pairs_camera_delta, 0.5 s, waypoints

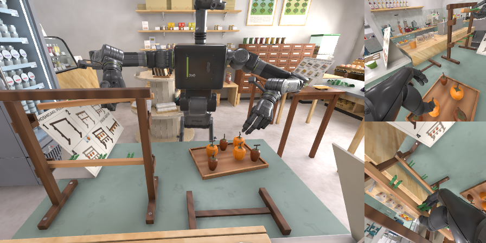R -229 -64 499, 23 43 -87, 4 89 45, 10, tips 15 33 124, 23 58 126, 7 58 125, -10 43 56, -22 42 51. L 265 26 696, -47 79 39, 29 -28 92, 51, tips 15 -14 125, 23 -80 125, 6 -80 126, -10 -40 66, -21 -40 59. Base. Camera 491, -1 -90 -43

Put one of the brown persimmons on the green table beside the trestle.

R: position x=-8 y=-1 z=-9 rotation rx=-0.6 ry=+2.6 rz=+1.2 grip=-10 thumb thumb_x=+3 thumb_y=+28 thumb_z=-12 index index_x=-3 index_y=-16 index_z=-7 middle middle_x=-1 middle_y=-13 middle_z=-7 ring ring_x=+0 ring_y=+0 ring_z=+0 little little_x=+0 little_y=+0 little_z=+0 | L: position x=+87 y=+43 z=+26 rotation rx=+6.4 ry=-29.3 rz=-6.7 grip=+1 thumb thumb_x=+0 thumb_y=+0 thumb_z=+0 middle middle_x=+0 middle_y=+0 middle_z=+0 ring ring_x=+0 ring_y=+0 ring_z=+0 little little_x=+0 little_y=+0 little_z=+0 | base forward=+0 left=+0 turn_left=+0.0
